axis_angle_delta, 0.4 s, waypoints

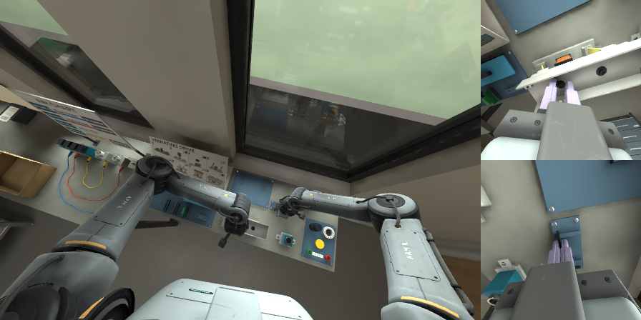R 311 -202 16, 0 0 -100, 99 -15 0, 5. L 206 23 146, 0 0 -100, -64 -77 0, 20. Base. Head 8 69. Camera 215 8 967, 36 5 -93, 14 -99 0

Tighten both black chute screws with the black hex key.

right position: 0.0 0.0 0.0; rotation: 0.77 -0.54 -0.34 0.1; gripper: 0.0
left position: 0.0 0.0 0.1; gripper: 0.0
base: 0.0 0.0 0.0
